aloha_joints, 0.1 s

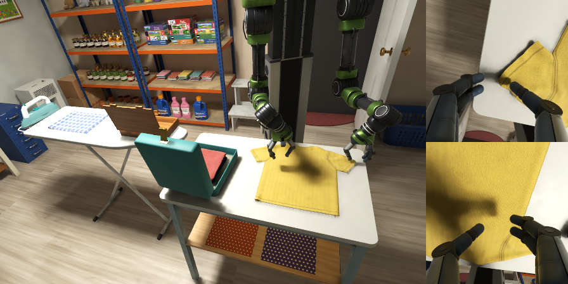R joints 10 -10 118 40 -104 101, 398 -207 76, 0 -2 -100, -16 -99 2, 44, tips 0 -31 146, 12 30 147, -12 30 147. L joints -3 3 98 39 -107 85, 459 136 33, 1 2 -100, -30 -95 -3, 44, tips 0 31 145, 12 -30 147, -12 -30 147. Torso joints 665. Base. Camera 1285 -537 846, -81 2 -58, 11 99 -12
[-0.057, 0.045, 1.705, 0.683, -1.867, 1.488, 0.35, 0.000, 0.031, 0.145, 0.012, -0.030, 0.147, -0.012, -0.030, 0.147, 0.168, -0.174, 2.057, 0.702, -1.814, 1.765, 0.35, 0.000, -0.031, 0.146, 0.012, 0.030, 0.147, -0.012, 0.030, 0.147, 0.665, 0.000, 0.000, 0.000]

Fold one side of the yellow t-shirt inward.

[-0.057, 0.045, 1.705, 0.683, -1.867, 1.488, 0.34, 0.000, 0.031, 0.146, 0.012, -0.029, 0.147, -0.012, -0.030, 0.147, 0.143, -0.122, 2.009, 0.694, -1.777, 1.819, 0.35, 0.000, -0.031, 0.146, 0.012, 0.030, 0.147, -0.012, 0.030, 0.147, 0.665, 0.000, 0.000, 0.000]
